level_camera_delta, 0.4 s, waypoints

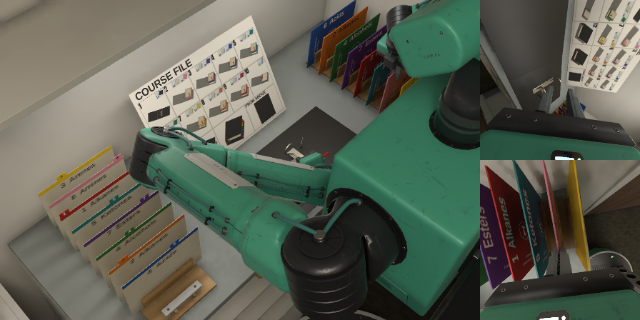R 434 1094 1138, 19 97 18, 71 0 -71, 2. L 140 1077 795, -28 63 72, -34 -77 54, 28. Base. Camera 2086, 0 79 61, 100 0 0

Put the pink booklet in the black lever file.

R502430499502500502498 L500500501 B500500500
